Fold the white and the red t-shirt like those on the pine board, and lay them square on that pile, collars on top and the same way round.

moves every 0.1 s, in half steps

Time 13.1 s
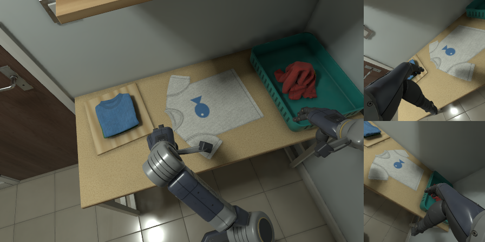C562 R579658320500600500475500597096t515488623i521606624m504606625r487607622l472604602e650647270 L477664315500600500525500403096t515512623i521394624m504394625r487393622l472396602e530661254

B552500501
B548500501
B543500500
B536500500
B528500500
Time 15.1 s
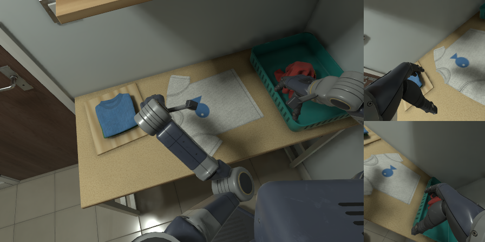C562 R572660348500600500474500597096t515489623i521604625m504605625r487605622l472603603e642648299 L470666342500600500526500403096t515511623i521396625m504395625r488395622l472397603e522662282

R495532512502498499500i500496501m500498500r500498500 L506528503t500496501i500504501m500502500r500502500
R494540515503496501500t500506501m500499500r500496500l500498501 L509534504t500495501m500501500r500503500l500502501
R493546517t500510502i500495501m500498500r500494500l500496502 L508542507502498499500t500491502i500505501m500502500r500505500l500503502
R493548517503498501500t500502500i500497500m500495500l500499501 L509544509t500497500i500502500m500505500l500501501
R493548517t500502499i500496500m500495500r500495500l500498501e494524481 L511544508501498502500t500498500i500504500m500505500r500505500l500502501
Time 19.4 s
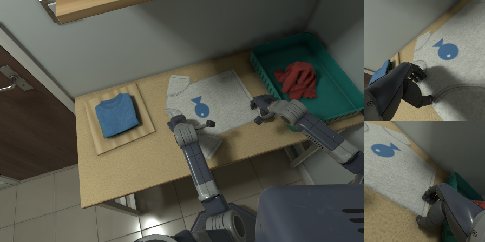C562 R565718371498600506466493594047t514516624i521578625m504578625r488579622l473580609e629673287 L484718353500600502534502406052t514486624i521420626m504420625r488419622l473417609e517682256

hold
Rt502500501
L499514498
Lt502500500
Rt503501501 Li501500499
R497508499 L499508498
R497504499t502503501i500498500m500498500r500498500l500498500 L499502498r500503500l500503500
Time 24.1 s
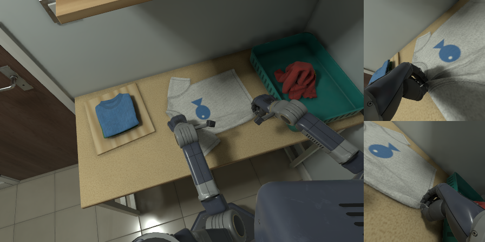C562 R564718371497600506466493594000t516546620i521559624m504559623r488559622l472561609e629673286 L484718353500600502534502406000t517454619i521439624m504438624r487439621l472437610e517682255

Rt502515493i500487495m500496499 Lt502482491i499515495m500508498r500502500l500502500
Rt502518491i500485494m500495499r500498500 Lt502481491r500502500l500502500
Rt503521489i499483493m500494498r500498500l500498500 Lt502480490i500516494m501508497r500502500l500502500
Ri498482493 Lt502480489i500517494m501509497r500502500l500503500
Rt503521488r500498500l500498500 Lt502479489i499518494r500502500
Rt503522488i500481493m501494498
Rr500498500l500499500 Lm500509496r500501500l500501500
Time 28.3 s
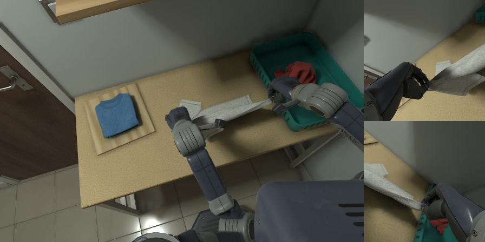C562 R567672359496599513470486594000t514547621i517559626m504556624r488552622l472554609e637661293 L487679340496599512530513406000t518453621i522439626m505441625r488446621l472444610e526677255

L496500497
L498500496500500500500
R499498498
hold
hold
L498498496
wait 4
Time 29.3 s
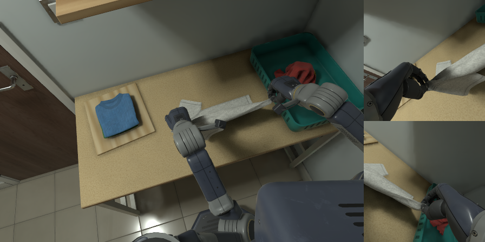C562 R567672360496599513470486594000t514547621i517559626m504556624r488552622l472554609e637661293 L487679340496599513530514406000t518453621i522439626m505441625r488446621l472444610e525677254

R499490494501500502500e504492500 L500492496
R500480491503500501500 L500482491503502501500
R500470487504500500500 L500472487505502502500
R499462482505502502500 L499464482505500502500
R500454479506502503500 L500458479507500501500
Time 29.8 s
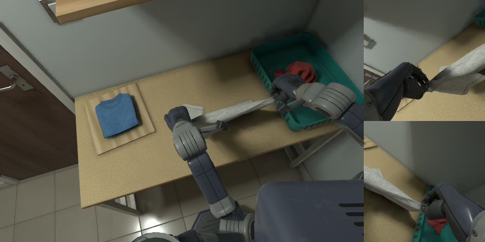C562 R567665357495598517471482594000t514547621i517559626m504556624r488552622l472554609e639658293 L487672337495598517529518406000t518453621i522439626m505441625r488446621l472444610e526676254

R501450477508502502500r500499500 L503454476507502501500
R502448474508502502500 L503452471508502502500
R503450471507500501500e511474508 L503452471508502502500e516484500
R502452470507500501500e513472507 L503454471506502503500e519482501
R502452470508502502500e511476508 L503456469508502502500e514486501
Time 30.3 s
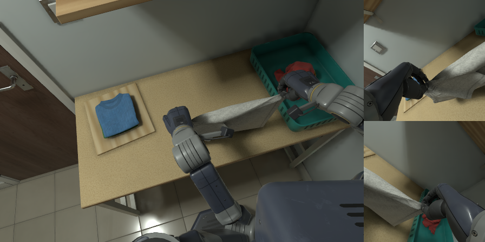C562 R568653351493597524473476593000t514547621i517559626m504556624r488551622l472554609e641653295 L488660331493597524527525407000t518453621i522439626m505441625r488446621l472444610e530673255

R503454469508502502500 L502458467507502501500
R503454469505502502500 L502460467505502502500
R502456467506502503500 L502460467508502502500
R501456465508502502500 L503460464508502502500
R503458464508502502500 L504462461508500502500
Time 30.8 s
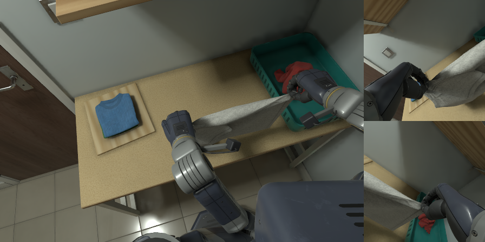C562 R569639342491594532475467591000t514547621i517559626m504556624r488551622l472554609e643646298 L489648322491594532525533409000t518453621i522439626m505441625r488446621l472444610e533670255

R504460461508500502500e512468498 L505464459508500502500
R505460459508500502500e522452486 L506464456508502502500
R505464459508502502500e525446479 L506466456508502502500
R503478471e516468487 L503472460507502501500
R499492489502500499500e504490498 L502480470504500500500
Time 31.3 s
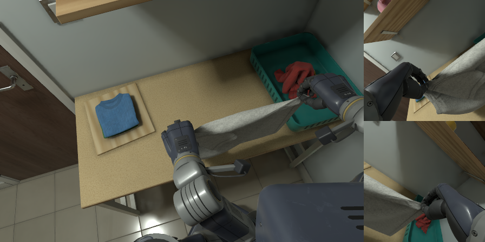C562 R570631333490592538477461589000t514547621i517558626m504556624r488551622l472554609e648635295 L491639311490592539523540411000t518453621i522438626m505441625r488446621l472444610e537666252

R497498499e502498499 L501490486
hold
hold
L498498496
hold
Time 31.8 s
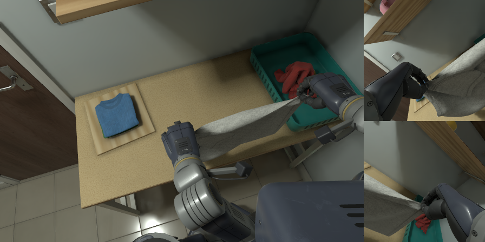C562 R570631333490592538477461589000t514547621i517558626m504556624r488551622l472554609e648634295 L491638310490591539523540412000t518453621i522438626m505441625r488446621l472444610e538665251

hold
hold
hold
hold
L498500496
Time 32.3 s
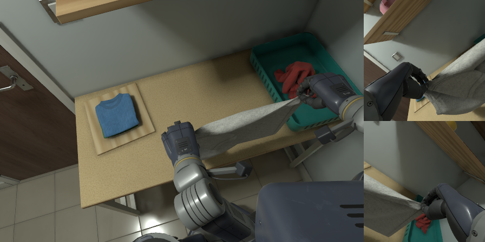C562 R570631333490592538477461589000t514547621i517558626m504556624r488551622l472554609e648634295 L491638310490591539523540412000t518453621i522438626m505441625r488446621l472444610e538665251

hold
hold
hold
hold
hold
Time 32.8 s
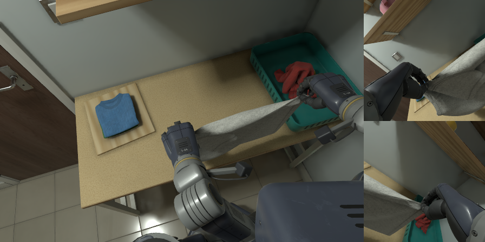C562 R570631333490592538477461589000t514547621i517558626m504556624r488551622l472554609e648634295 L491638310490591539523540412000t518453621i522438626m505441625r488446621l472444610e538665251

hold
hold
hold
hold
hold
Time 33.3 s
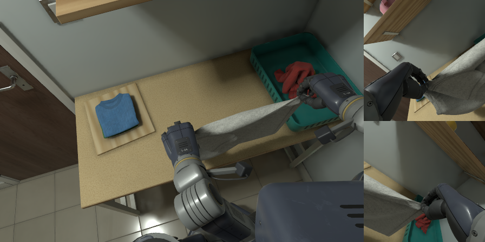C562 R570631333490592538477461589000t514547621i517558626m504556624r488551622l472554609e648634295 L491638310490591539523540412000t518453621i522438626m505441625r488446621l472444610e538665251

hold
hold
hold
hold
hold
hold
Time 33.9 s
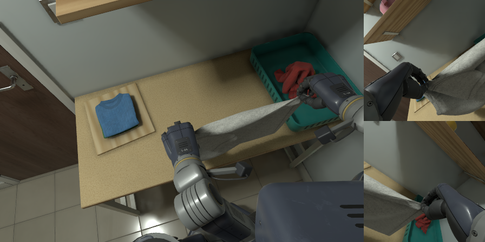C562 R570631333490592538477461589000t514547621i517558626m504556624r488551622l472554609e648634295 L491638310490591539523540412000t518453621i522438626m505441625r488446621l472444610e538665251

hold
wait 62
R498492496e499498498 L498492496e501494497
R498476496e499484498 L498478496e501478497
R498462496e501466497 L498462496e501464497
R498452496e502456499 L498454496e503454501
